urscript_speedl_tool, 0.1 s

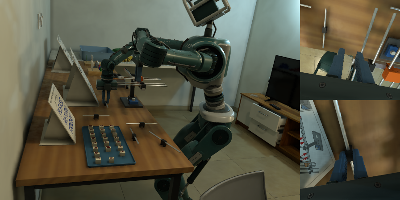R -201 483 1440, 0 100 2, 95 0 30, 13. L -28 291 1271, 0 100 2, -28 -1 96, 22. Base. Camera 509, 3 30 95, 99 -11 0

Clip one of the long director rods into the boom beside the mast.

speedl(in_tool([0.009, -0.001, -0.120, 0.00, 0.00, -0.09]), a=5) # right
rq_move(255) # right
speedl(in_tool([0.000, 0.000, 0.000, 0.00, 0.00, 0.00]), a=5) # left
rq_move(204) # left
set_base([0.000, 0.000, 0.00])
